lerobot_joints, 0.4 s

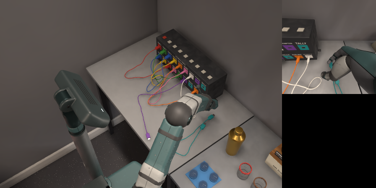R joints -24 41 96 12 62, 635 291 129, -4 56 -83, 86 -40 -32, 20, tips 15 23 125, 15 72 126, 7 44 74. Torso joints 697. Base. Camera -132 -382 1497, 30 54 -78, 83 -55 -6
{"j1.pos": -23.6, "j2.pos": 40.9, "j3.pos": 95.6, "j4.pos": 11.6, "j5.pos": 62.5, "grip.pos": 21, "thumb_x.pos": 14.9, "thumb_y.pos": 22.7, "thumb_z.pos": 124.5, "index_x.pos": 15.0, "index_y.pos": 71.5, "index_z.pos": 125.5, "middle_x.pos": 6.6, "middle_y.pos": 44.0, "middle_z.pos": 73.9, "t1.pos": 696.7, "forward.pos": 0.0, "left.pos": 0.0, "turn_left.pos": 0.0}

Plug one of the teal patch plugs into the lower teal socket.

{"j1.pos": -24.2, "j2.pos": 41.0, "j3.pos": 96.2, "j4.pos": 4.2, "j5.pos": 16.3, "grip.pos": 19, "thumb_x.pos": 14.9, "thumb_y.pos": 23.6, "thumb_z.pos": 124.5, "index_x.pos": 15.2, "index_y.pos": 69.2, "index_z.pos": 125.4, "middle_x.pos": 5.6, "middle_y.pos": 44.0, "middle_z.pos": 73.9, "t1.pos": 696.7, "forward.pos": 0.0, "left.pos": 0.0, "turn_left.pos": 0.0}
